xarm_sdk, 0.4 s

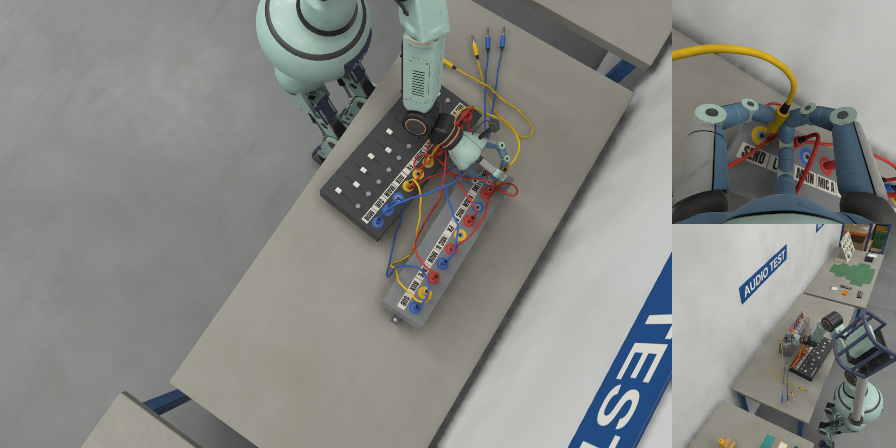R 573 -179 1004, 95 4 -32, 6 -100 3, 7, tips 0 -18 132, 7 5 132, -4 6 132. Base. Camera 433 -694 2143, -11 17 -98, 84 54 0
arm.set_servo_cartesian([573.3, -179.3, 1004.1, 174.4, -71.1, 8.5])
arm.set_gripper_position(41)
arm.move_thumb(0.0, -18.3, 131.9)
arm.move_index(7.2, 4.8, 131.5)
arm.move_middle(-4.3, 5.9, 132.1)
base.move(0.0, 0.0, 0.0)

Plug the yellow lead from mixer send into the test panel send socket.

arm.set_servo_cartesian([571.3, -183.0, 1005.6, 171.1, -70.1, 11.6])
arm.set_gripper_position(0)
arm.move_thumb(0.0, -6.3, 124.8)
arm.move_index(-5.9, -3.3, 120.3)
arm.move_middle(8.6, -5.2, 119.8)
base.move(0.0, 0.1, 0.0)
